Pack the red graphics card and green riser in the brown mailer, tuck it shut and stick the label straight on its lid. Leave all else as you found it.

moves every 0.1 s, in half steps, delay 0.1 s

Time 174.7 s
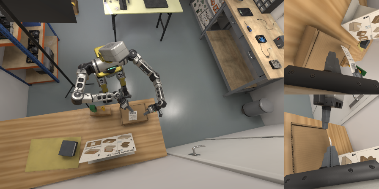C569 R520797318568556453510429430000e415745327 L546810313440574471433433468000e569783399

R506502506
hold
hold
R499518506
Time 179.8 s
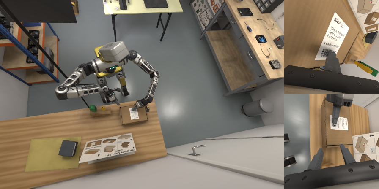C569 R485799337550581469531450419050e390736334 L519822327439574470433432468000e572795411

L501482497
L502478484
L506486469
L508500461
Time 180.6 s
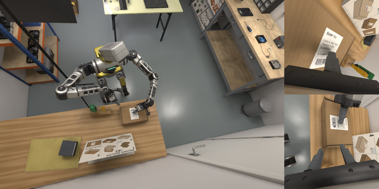C569 R485799337550581469531450419050e390736334 L521821318440574471433433468000e568793404

hold
hold
hold
L506486501
L515462504502500499513
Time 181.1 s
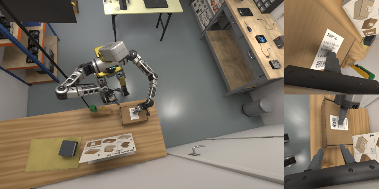C569 R485799337550581469531450419050e390736334 L521822318439574471433432468000e568794404

L536442517
L555442535500500500526e534468533
L572446546
L577450549500500500515
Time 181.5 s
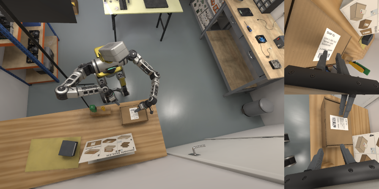C569 R485799337550581469531450419050e390736334 L528812322440574471433433468027e572788407

L576452548
L572456546500500500508
L559464537
L542474527
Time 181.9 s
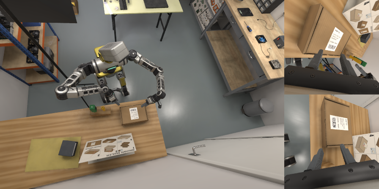C569 R485799337550581469531450419050e390736334 L545801332440574470433433468050e579784417

L521486513
hold
L500502500
hold
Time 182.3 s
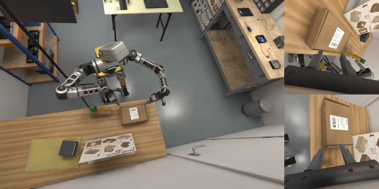C569 R485799337550581469531450419050e390736334 L551797336440574471433433468050e580782420

hold
hold
hold
hold
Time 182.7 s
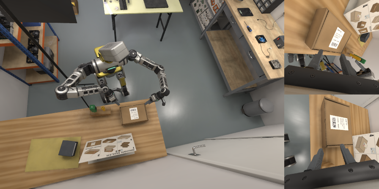C569 R485799337550581469531450419050e390736334 L551798336440574471433433468050e580782420

hold
hold
hold
hold
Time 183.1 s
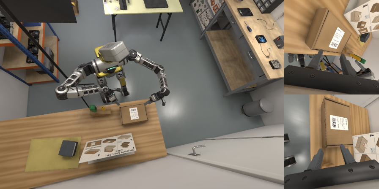C569 R485799337550581469531450419050e390736334 L551798336440574471433433468050e580782420

done
